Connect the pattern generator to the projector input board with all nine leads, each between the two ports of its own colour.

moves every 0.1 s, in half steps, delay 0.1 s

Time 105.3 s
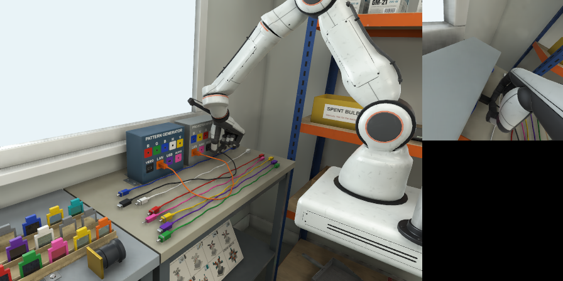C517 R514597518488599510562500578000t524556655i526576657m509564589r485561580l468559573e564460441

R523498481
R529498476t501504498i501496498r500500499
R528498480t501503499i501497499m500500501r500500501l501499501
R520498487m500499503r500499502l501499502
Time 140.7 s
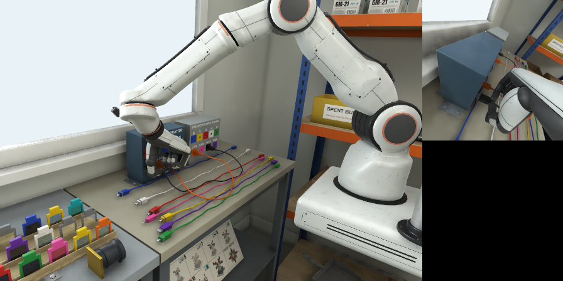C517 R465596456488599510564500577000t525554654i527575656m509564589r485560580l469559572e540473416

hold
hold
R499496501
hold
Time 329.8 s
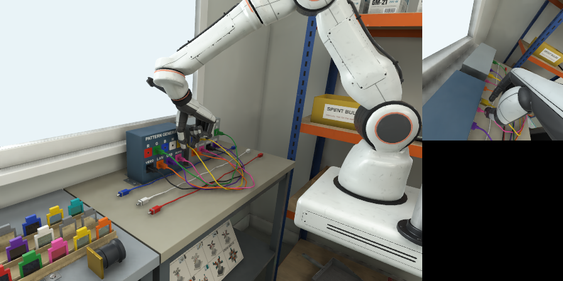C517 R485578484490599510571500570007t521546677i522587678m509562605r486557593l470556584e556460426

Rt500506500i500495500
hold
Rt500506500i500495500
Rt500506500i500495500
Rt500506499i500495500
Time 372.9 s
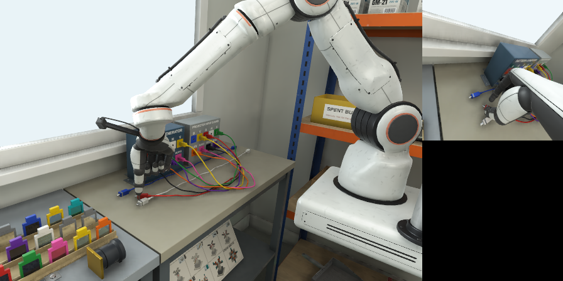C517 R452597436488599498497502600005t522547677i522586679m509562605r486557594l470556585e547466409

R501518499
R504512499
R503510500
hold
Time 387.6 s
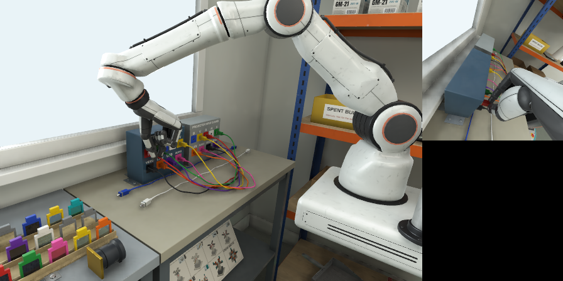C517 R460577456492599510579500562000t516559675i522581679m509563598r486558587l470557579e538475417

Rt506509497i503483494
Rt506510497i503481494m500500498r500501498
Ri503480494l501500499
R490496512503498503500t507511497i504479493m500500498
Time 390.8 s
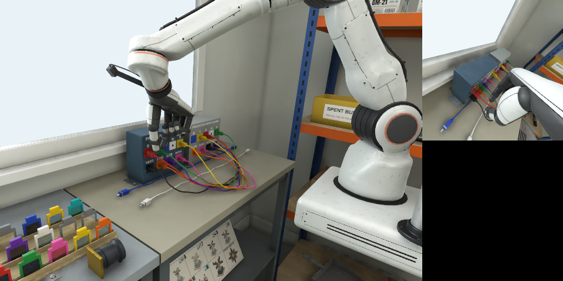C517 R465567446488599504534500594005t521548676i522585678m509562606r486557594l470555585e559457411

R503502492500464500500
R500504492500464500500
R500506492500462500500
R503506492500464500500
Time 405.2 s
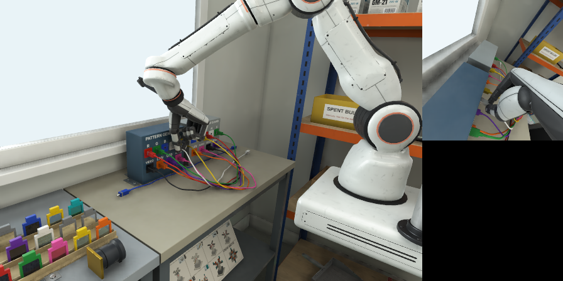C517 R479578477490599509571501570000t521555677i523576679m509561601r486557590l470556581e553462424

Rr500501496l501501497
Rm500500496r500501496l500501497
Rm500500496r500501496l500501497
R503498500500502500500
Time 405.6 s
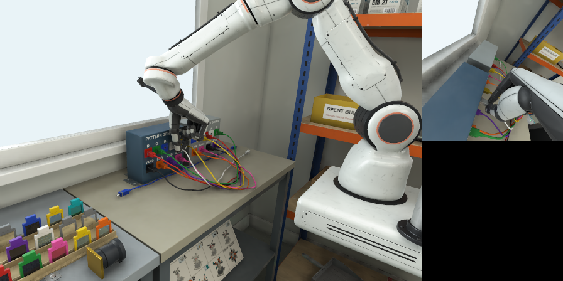C517 R479578477490599509571501570000t521554677i523576679m509561596r486558585l470558577e553462424

R500496503500504500500m500500496r499501497l500501497
R498494504500506500500
R496494504500506500500t502515495i503485495m500501497r499502498l500501498
R494492505500506500500t503517495i503482494m500502498r500502498
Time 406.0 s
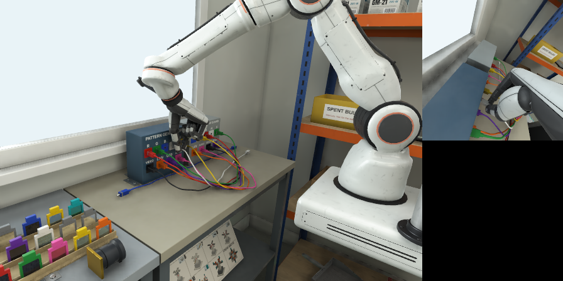C517 R479577477490599509573501568000t520554677i523576679m509562591r486559581l469559573e552463424

R491494508501506501500t503520493i503479492
R491496511501506501500t504522492i504476491r500501499
R491496511501504501500t505524491i505473489
R488494511500504503500t506526490i505471488
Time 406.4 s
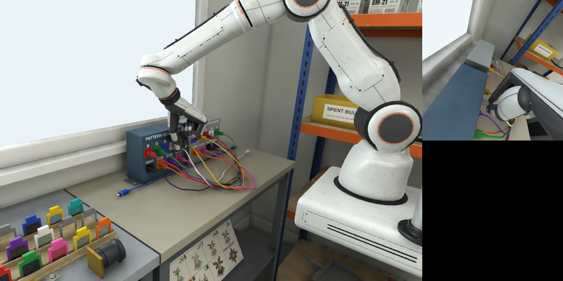C517 R478577477492599509576500564000t518556676i523577679m509564589r486561580l469560572e550464425

R485494511500506503500
R487496512501504501500
R488498511503502503500
hold
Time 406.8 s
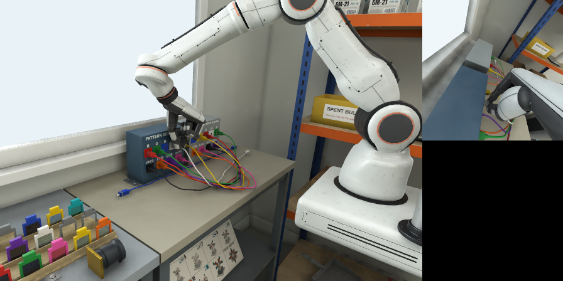C517 R477577478493599509579500561000t518557676i525578680m509564589r486561580l469560572e548466426

hold
R496498507t506524491
R500498503t505516494i502478491m500499503r500499502l501499502
R500498503t503502498i499494496m500499508r500499505l501498504
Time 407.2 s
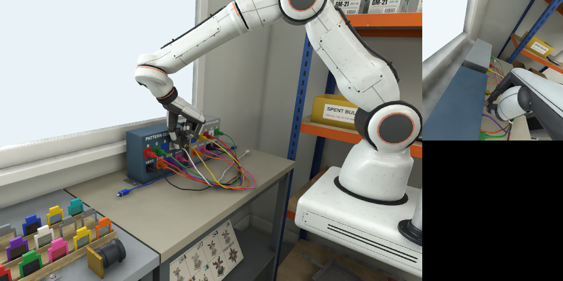C517 R478577477492599510580500560000t519557676i526577680m509564589r486561580l469560572e549466426

R500496503t502492500i497506498m500496512r500497512l501497510
R504484499t502491501i497508499m500498511l501497509
R513468493t504491501i498508499m500498506
R531452490500504500500t502495501i498505501m500501503r500500503l500500503
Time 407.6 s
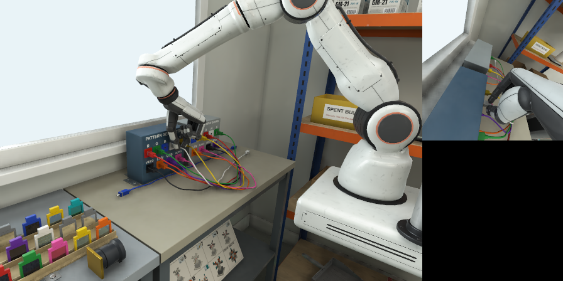C517 R478576478491599510579501561000t520551676i523581678m509560601r486558590l470556581e550464425

R547446495500510500500t500499500i499501500m500501502r500500502l500500502
R560462523500520500500i500500501
R572486551499532499500i500499500m500501501
R576500563499538499500t500501500
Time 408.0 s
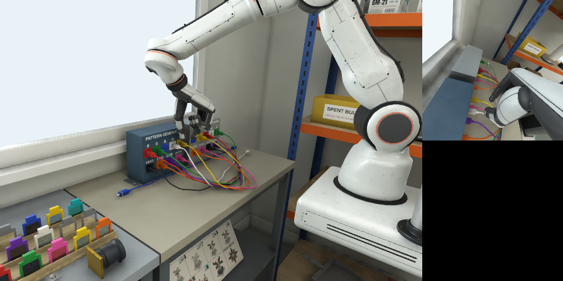C517 R486566478491599511584501554005t521547677i522586678m509561605r486557593l469556585e558458425

R573500566500538500500
R570500569501538499500
R568502573500538497500
R565506573500538497500
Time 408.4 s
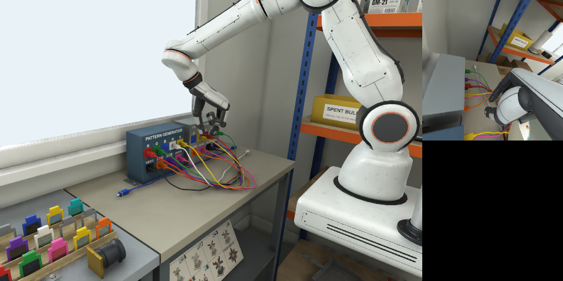C517 R502566492495599513596501528005t521548677i522585678m509562605r486557594l469556585e561458432

R565506573501538499500
R564504574501538499500
R564504574500536500500
R563506573500536500500
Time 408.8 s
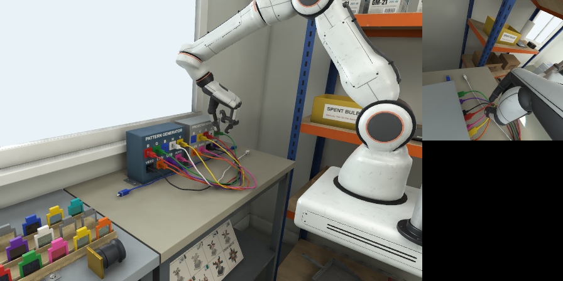C517 R518568511500599513600501496004t521548677i522585678m509562605r486557594l469556585e562462445

R564506572501536499500
R563510573501536499500
R561518571501536499500
R559540566501534499500
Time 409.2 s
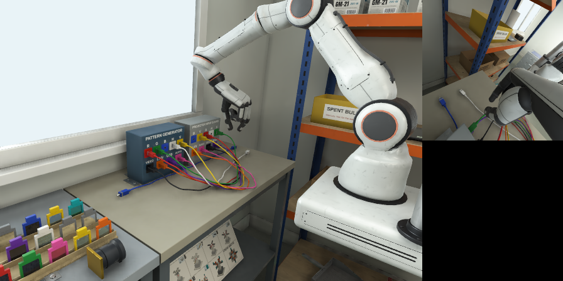C517 R530569525503599513596501472004t521548677i522585678m509562605r486557594l469556585e563466454

R552560558503530500500
R538570541501522501500
R523568525501512501500
R514552512503506500500
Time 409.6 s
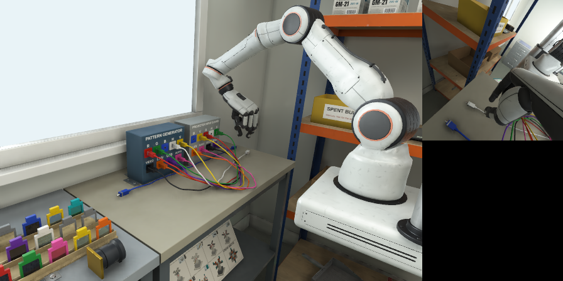C517 R541581538506599511587500450004t521548677i522585678m509562605r486557594l469556585e564476467

R508530506503504500500
R504512502
hold
hold
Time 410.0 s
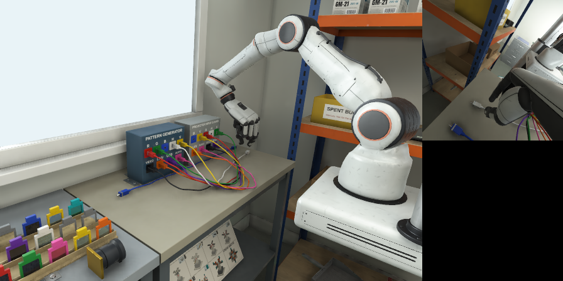C517 R543590540507599512585500447004t521548677i522585678m509562605r486557594l469556585e563481470

hold
hold
R500500497
hold
R500498497
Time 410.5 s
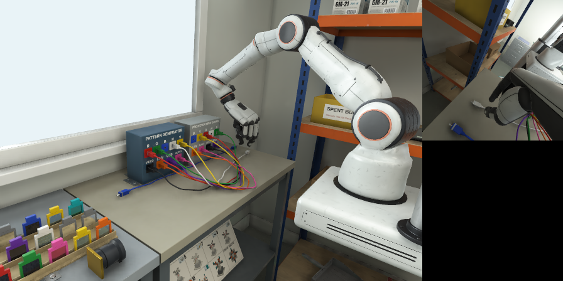C517 R543590540507599512585501447004t521548677i522585678m509562605r486557594l469556585e563480470

hold
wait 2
R507506507500498500500t500497500i500503500
R515512516500496500500
R519520523500496500500
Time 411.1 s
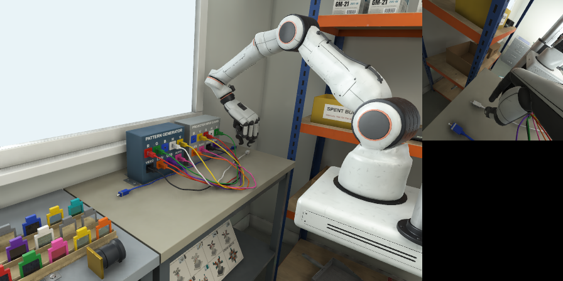C517 R544590540507599512585501448005t521547677i522586678m509562605r486557594l469556585e563481470

R520526525500494500500
R515532516
R507532507
R501524501
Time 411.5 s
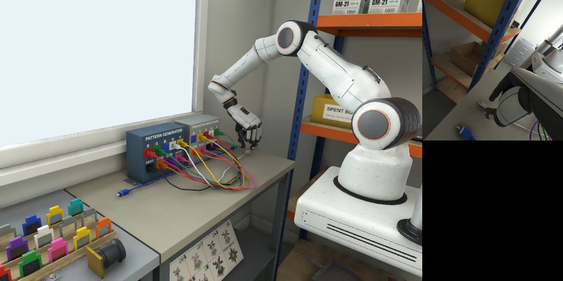C517 R547596545507599512587500451009t521545677i522588678m509562605r486557594l469556585e564484474

R501516499
R500510497
R500508497
R501504499
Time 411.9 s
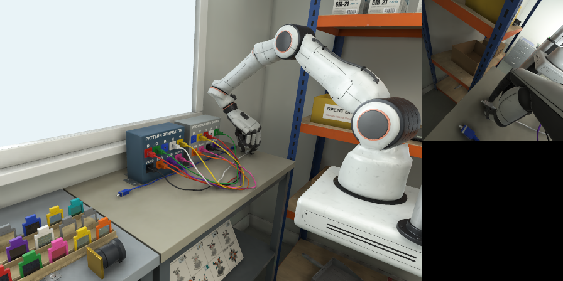C517 R547601545507599512587500451009t521545677i522588678m509562605r486557594l469556585e563487475

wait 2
Rt500505500i500495500
hold
Rt500505500i500495500
Rt500505500i501493500
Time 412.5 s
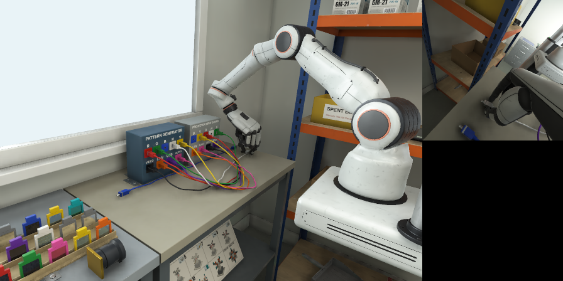C517 R548601545507599512587500450005t521548677i522586679m509562605r486557594l469556585e563487475

Rt500504500i501493500
Rt500504500i501492499
Rt500505498i501491497l501500499
Rt502514495i503483494m500500496r500500496l501500497
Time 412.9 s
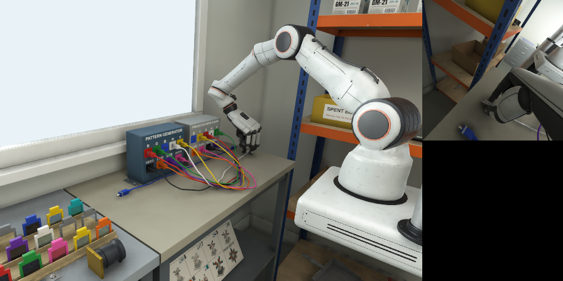C517 R548601545507599512587500450000t521551677i522583680m509562605r486557594l469556585e563487475

Rt503523491i505475490m500499495l501501496
Rt503525491i505474490r500500496
Ri504473489m500500495r500500496l501501496
Rm500500495r500500496
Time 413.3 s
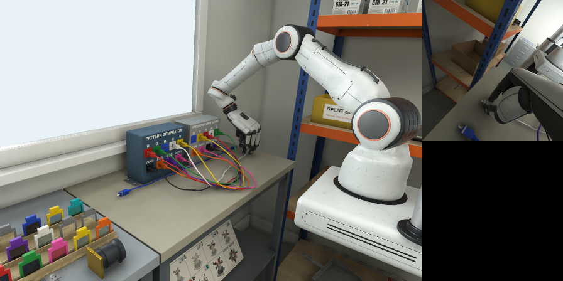C517 R547601545507599512587500450000t521553676i524581679m509561601r486557590l470556581e563487475

Rr500501496l501501497
Ri505474490m500500496r500501496l500501497
Rm500500496r500501496l500501497
R501494499
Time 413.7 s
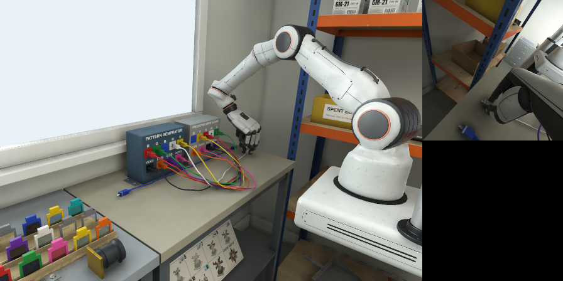C517 R547601545507599512587500451000t521552676i523581679m509561596r486558585l470558577e563487475

R501480499m500501496r499501497l500501497
R500460497500498500500t503522493i502477491r499501497l500501497
R497446491500492500500t503514495i500484494m500501497
R493448484501484501500t503512496i500486495m500502498r500502498
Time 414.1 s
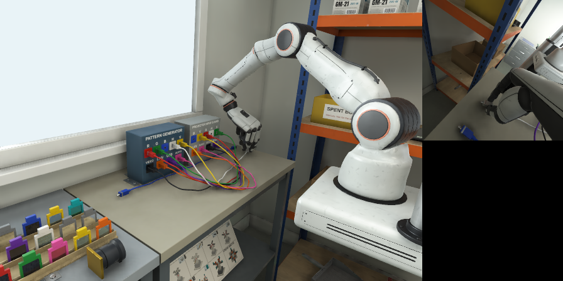C517 R547597545507599512587500451000t521552676i525581679m509562591r486559581l469559573e563485474

R490454474500474500500
R485458470500466500500t503516495i502484494
R484458468501464499500t503519494i503482493
R486458467501464499500t503521493i504480492
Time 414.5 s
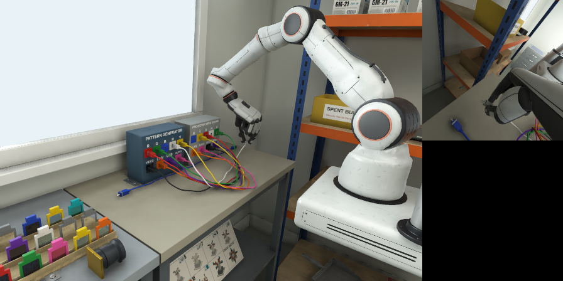C517 R545587541503599513595501468000t522551676i523581679m509564589r486560579l469559572e565474465

R486458467501464499500t503523492i504477491
R486458467500464500500t503526491i504475490
R484462465500462500500
R486466464500462500500
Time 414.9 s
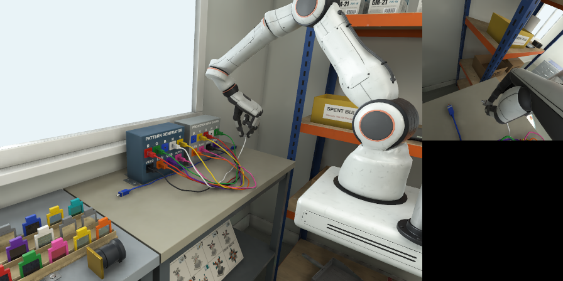C517 R541578534499599515600501497000t522552676i523581678m509564589r486560579l469559572e569463453

R484472463501464499500t504525491
R483478464501464499500
R483486464500464500500
R484490463500462500500
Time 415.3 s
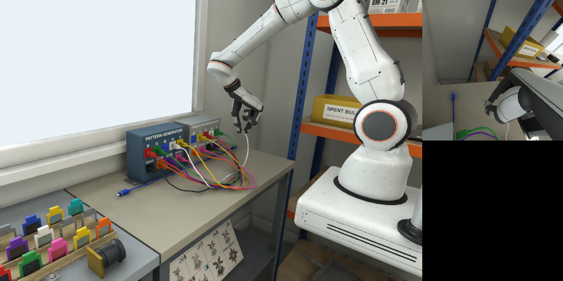C517 R536571525495599514596501529000t522552676i523581678m509564589r486560579l469559572e575454440

R484494463500462500500
R480500461500462500500
R480504461501464501500
R476508468501464501500
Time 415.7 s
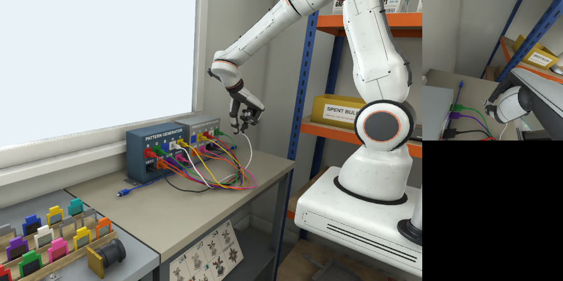C517 R532571518492599513585501553000t522552676i523581678m509564589r486560579l469559572e579450434

R465510478501464501500
R453514497499470501500
R444516519499482501500
R449514531
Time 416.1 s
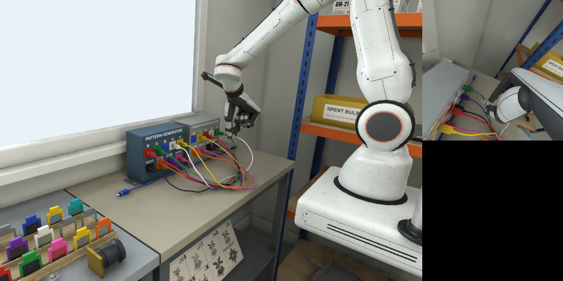C517 R524573513488599510568501573000t522552676i523581678m509564589r486560579l469559572e581449430

R465508527
R482504516501500501500
Rt503522493i504478492
Rt503519494i504480493r499501499
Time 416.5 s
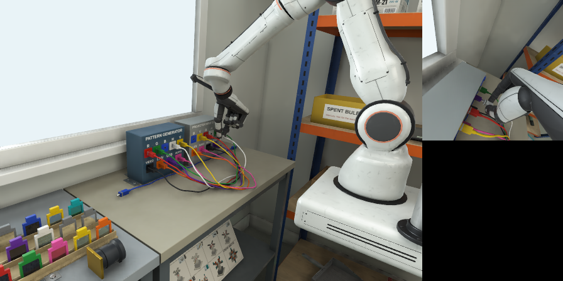C517 R515576519488599509566501575000t522552676i523581678m509564589r486560579l469559572e574453435

Rt502512496i502487496l500501499
Rt502511497i501487496
hold
Rl501499501
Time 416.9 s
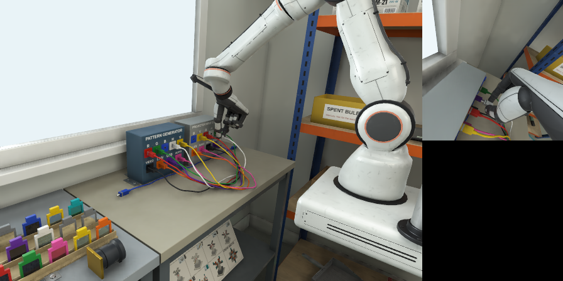C517 R515576519487599510566501575000t522552676i523582679m509564589r485561579l468560571e574452435

hold
R501498501
hold
R503498500
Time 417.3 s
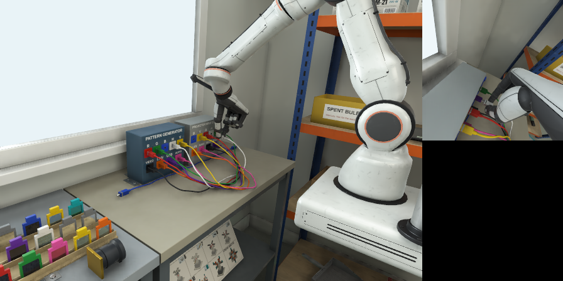C517 R515576519487599510566501575000t522552677i522582679m509564589r485561579l469559572e574452435

hold
R500498500
R493498504
R487498509
R485500511
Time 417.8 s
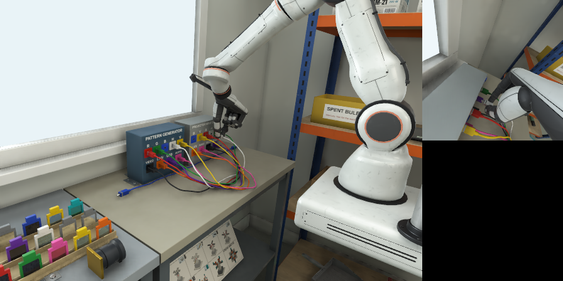C517 R514576520487599510566501575000t522552677i522582679m509564589r485561579l469559572e573453435

R487500509
R493498507
R494498505
R494498505
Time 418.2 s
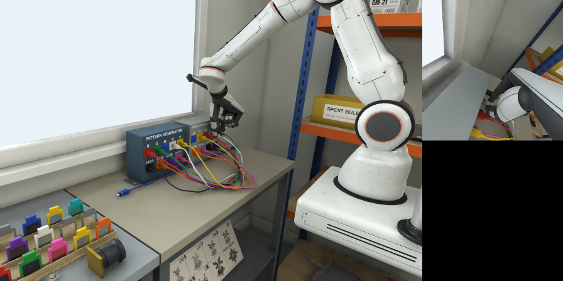C517 R511576522487599510566501575000t522552677i522582679m509564589r485561579l469559572e571454437

R496498504
R497496503
Rt503515495i503485495
Rt503517494i503483494
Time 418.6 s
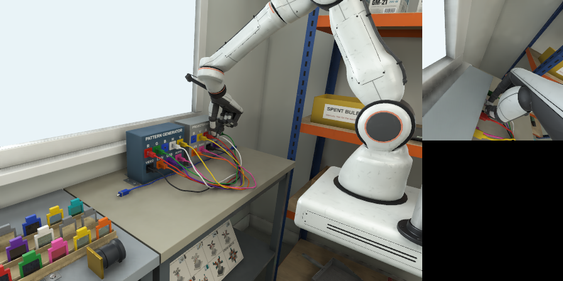C517 R510576522488599510566501575000t521552677i522582679m509564589r485561579l469559572e570455438

Rt503520493i503480493
Rt504521492i504477491
Rt504524491i504475490
Rt505525491i505474490
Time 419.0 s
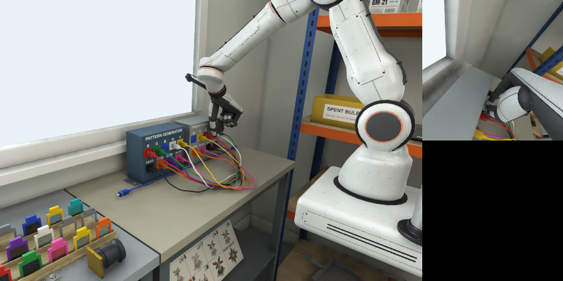C517 R510576522488599510566501575000t521553676i523582679m509564589r485561579l469559572e570455438

R499498501501504501500
R497498503503508503500
R496498504501508504500
R493496504501506504500
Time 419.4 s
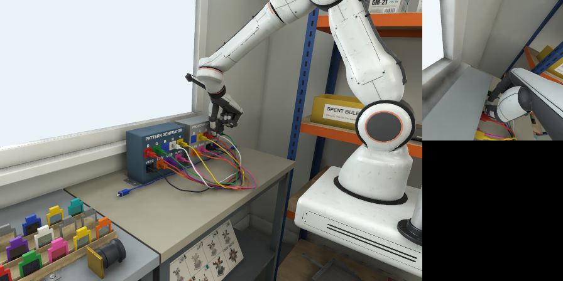C517 R511576523487599511569501572000t521554676i525582679m509564589r485561579l469559572e570455438

R493496504
hold
hold
R496498501t503512496i500486495
R497498500t501500500i500499500l500500501
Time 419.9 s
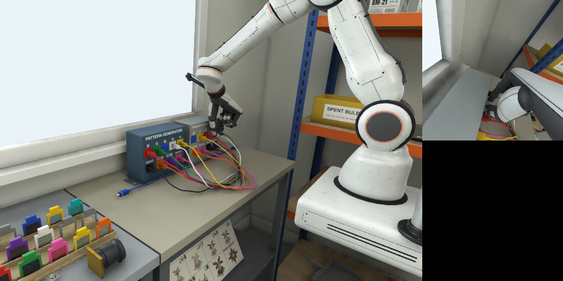C517 R510576523486598512571501571000t520554676i525582679m509564589r485561579l469559572e569456438

R499498499t500499500i500501500l500500501
R501498499t500498500i501501500l501500500
R509502495499500499500t501498500i501501500l501500500
R517504489496500496500t500497500i500502500
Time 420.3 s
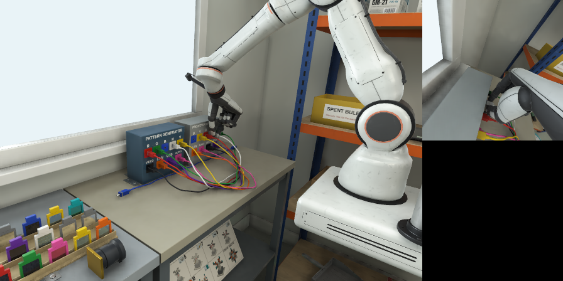C517 R510576523486598512571502571001t520552676i524585680m509564589r485561579l468559573e569455438

R519506488496502496500t500496500i500503499
R517504489496502496500i500504499
R510502493i500503500m500499502r500499501l500499501
Rt501500500i499500500m500499508r500498506l501497504
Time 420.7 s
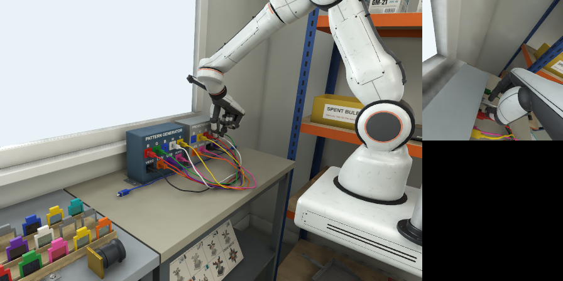C517 R513578520489599509571501570006t520548676i525587679m509564589r485561579l468559572e570455438

Ri498498500m500497510r500498505l502496506
Rt501500500m500498511r500498509l502498507
Rt501501500i499495499m499499510r500498510l501499509
Rt500503501i499493500
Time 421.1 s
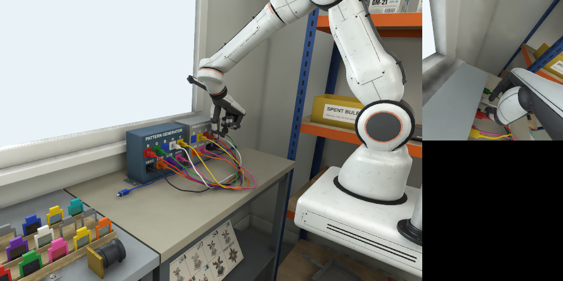C517 R514578520490599509571501570005t521548676i523587679m509561599r486559585l469555578e570455438

Ri500494500
Rt500504500i500494500
Rt500505500i501493500
Rt500505500i501493500
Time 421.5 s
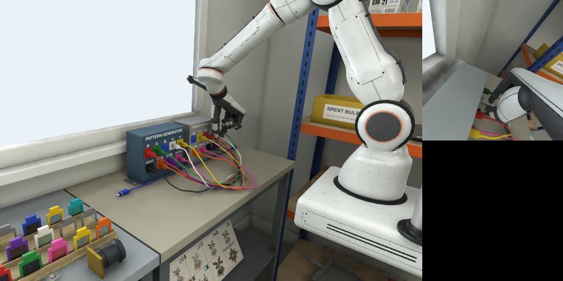C517 R514578520490599509571501570000t521551677i523580679m509561605r486557593l469555585e570455438

Rt500503499i501494498l501500499
Rt502511496i502487495m500500496r500500497l501501497
Rt503519493i503481492r500500496l501501496
Rt504526490i505473489m500500495r500500496l501501496
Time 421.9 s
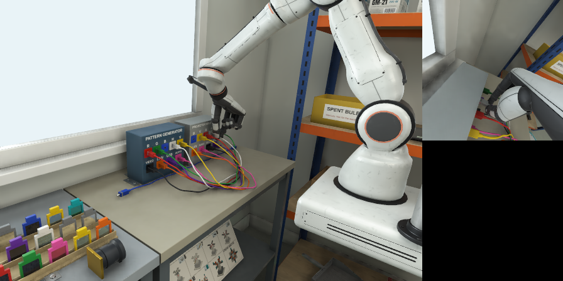C517 R514578520490599509571501570000t521553676i523576678m508562603r486557592l470556583e570455438

Rm501500495r500500496l501501496
Rt503525491r500501496
Rm500500496r500501496l501501497
Rm500500496r500501496l500501497
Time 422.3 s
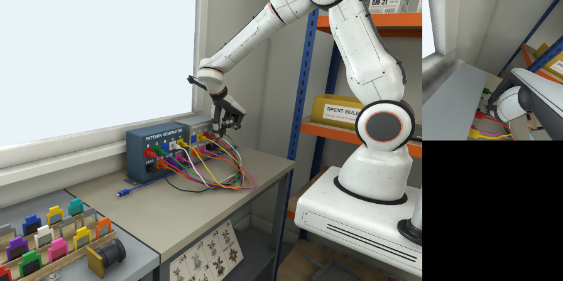C517 R514578520490599509571501570000t521554676i523575678m509562598r486557587l470557579e570455438

Rm500500496r500501496l500501497
Rm500500496r500501496l500501497
R499496501500502500500m500500496r500501496l500501497
R496494504500506500500
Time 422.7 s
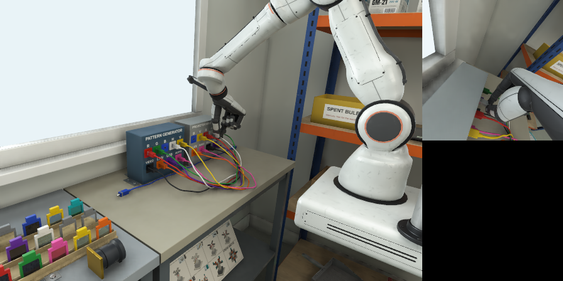C517 R514578520490599509571501570000t521554676i523575678m509562593r486559582l469558575e570455438

R494492505500506500500m500501497r499502498l500501498
R491494505500506500500
R490496507501506501500m500502498r499502499
R488496508501506501500
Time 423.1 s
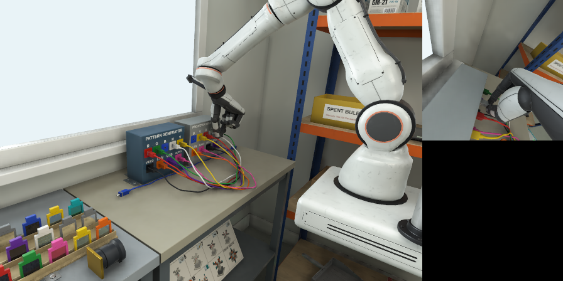C517 R514577520491599509575501567000t519555676i523575679m509563590r486560580l469559572e568456439

R487494509501506501500
R485496511501504501500
R485498511501504501500
R488498508501506501500
